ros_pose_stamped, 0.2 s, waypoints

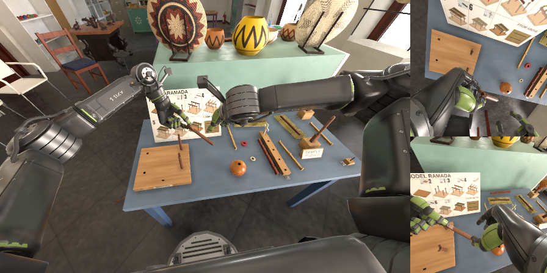R 464 -87 1072, 16 42 -89, 84 -53 -10, 18, tips 15 23 124, 15 71 126, 6 43 74, -10 40 66, -21 40 59. L 512 4 1045, -47 -74 -48, -30 -37 88, 9, tips 15 -30 124, 16 -64 125, 6 -45 63, -10 -43 56, -21 -40 53. Base. Head -8 48. Camera 103 -12 1419, 66 -9 -74, -14 -99 0
right_pose: {position: {x: 0.4637, y: -0.0872, z: 1.0716}, orientation: {x: -0.858, y: -0.459, z: -0.174, w: 0.152}}
right_gripper: {position: 0.0185}
right_thumb: {thumb_x: 0.0150, thumb_y: 0.0234, thumb_z: 0.1241}
right_index: {index_x: 0.0154, index_y: 0.0706, index_z: 0.1256}
right_middle: {middle_x: 0.0064, middle_y: 0.0431, middle_z: 0.0737}
right_ring: {ring_x: -0.0098, ring_y: 0.0400, ring_z: 0.0660}
right_little: {little_x: -0.0213, little_y: 0.0395, little_z: 0.0593}
left_pose: {position: {x: 0.5117, y: 0.0044, z: 1.0448}, orientation: {x: 0.818, y: -0.262, z: -0.126, w: 0.495}}
left_gripper: {position: 0.0095}
left_thumb: {thumb_x: 0.0150, thumb_y: -0.0297, thumb_z: 0.1238}
left_index: {index_x: 0.0160, index_y: -0.0635, index_z: 0.1251}
left_middle: {middle_x: 0.0063, middle_y: -0.0450, middle_z: 0.0627}
left_ring: {ring_x: -0.0100, ring_y: -0.0430, ring_z: 0.0563}
left_little: {little_x: -0.0209, little_y: -0.0395, little_z: 0.0526}
base: {forward: 0.0000, left: 0.0000, turn_left: 0.000}
head: {pan: -0.140, tilt: 0.832}

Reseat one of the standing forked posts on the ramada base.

right_pose: {position: {x: 0.4634, y: -0.0871, z: 1.0706}, orientation: {x: -0.861, y: -0.454, z: -0.173, w: 0.152}}
right_gripper: {position: 0.0183}
right_thumb: {thumb_x: 0.0149, thumb_y: 0.0235, thumb_z: 0.1241}
right_index: {index_x: 0.0154, index_y: 0.0711, index_z: 0.1250}
right_middle: {middle_x: 0.0064, middle_y: 0.0436, middle_z: 0.0742}
right_ring: {ring_x: -0.0098, ring_y: 0.0401, ring_z: 0.0662}
right_little: {little_x: -0.0210, little_y: 0.0395, little_z: 0.0593}
left_pose: {position: {x: 0.5152, y: 0.0140, z: 1.0503}, orientation: {x: 0.819, y: -0.261, z: -0.127, w: 0.495}}
left_gripper: {position: 0.0000}
left_thumb: {thumb_x: 0.0164, thumb_y: -0.0445, thumb_z: 0.1193}
left_index: {index_x: 0.0182, index_y: -0.0474, index_z: 0.1200}
left_middle: {middle_x: 0.0063, middle_y: -0.0449, middle_z: 0.0628}
left_ring: {ring_x: -0.0105, ring_y: -0.0424, ring_z: 0.0555}
left_little: {little_x: -0.0205, little_y: -0.0399, little_z: 0.0526}
base: {forward: -0.0001, left: 0.0003, turn_left: 0.000}
